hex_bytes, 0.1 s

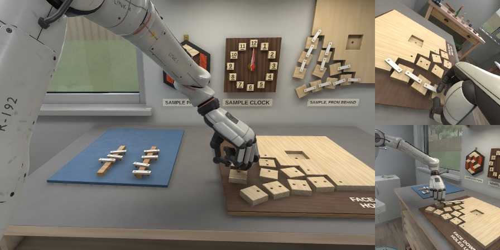R 132 349 618, -4 100 3, 93 5 -37, 4, tips 24 48 155, 25 86 157, 9 62 105, -14 57 94, -30 55 85. Base. Camera 389, 0 32 95, 100 1 0

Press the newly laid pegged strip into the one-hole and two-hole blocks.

7F57F6835800800800F88800800800800800800800800800800800800800800800800800800
